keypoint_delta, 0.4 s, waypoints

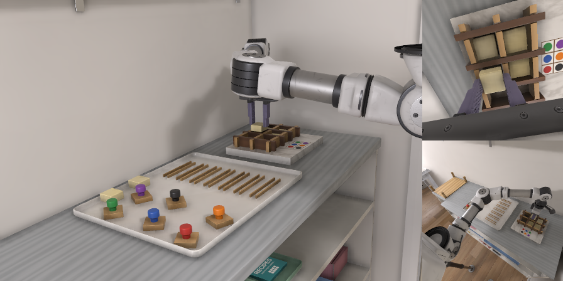R 130 356 1338, 0 100 -1, 81 0 -58, 38. Base. Camera 435, -2 29 96, 100 6 0

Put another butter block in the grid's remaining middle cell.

R500513500504500497496500502 B500500500
